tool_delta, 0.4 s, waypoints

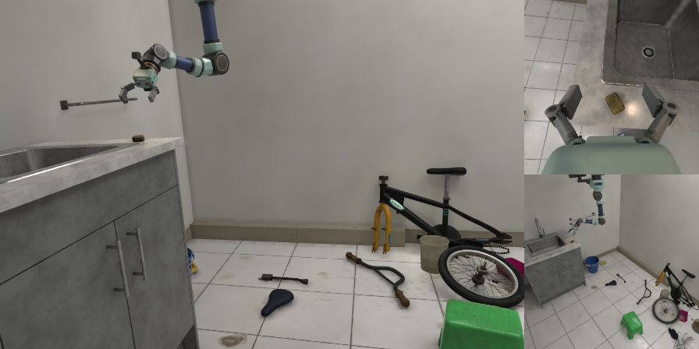R -437 16 1347, -18 65 -73, -98 -9 17, 96. Base. Camera 1072, -2 22 97, 100 7 0

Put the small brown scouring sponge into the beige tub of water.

R500500500500500500500 B495457538
